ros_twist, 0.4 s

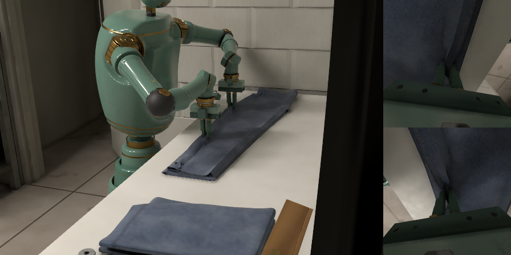R 359 -133 27, 0 -1 -100, 100 1 0, 9. L 343 250 26, 1 0 -100, -100 -1 -1, 12. Base. Camera 995 -1830 700, -36 87 -33, 93 37 -4

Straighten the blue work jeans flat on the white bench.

right_twist: {linear: {x: -0.025, y: 0.001, z: -0.002}, angular: {x: 0.00, y: 0.00, z: 0.00}}
right_gripper: {position: 0.036}
left_twist: {linear: {x: -0.024, y: -0.003, z: -0.003}, angular: {x: 0.00, y: 0.00, z: 0.00}}
left_gripper: {position: 0.030}
cmd_vel: {linear: {x: 0.000, y: 0.000}, angular: {z: 0.000}}
